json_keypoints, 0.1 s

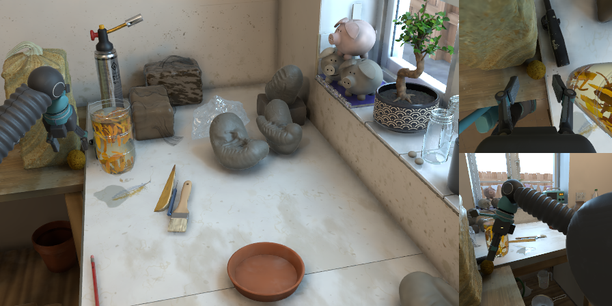R 341 342 109, 6 42 -91, 99 -14 0, 63. Camera 500 -923 740, 18 86 -48, 98 -22 -3
{"arm": {"points": [334.3, 291.7, 217.8, 300.4, 347.7, 109.0, 382.2, 336.4, 109.1]}}

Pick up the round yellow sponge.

{"arm": {"points": [335.8, 303.5, 193.6, 301.9, 359.5, 84.9, 383.7, 348.2, 85.0]}}
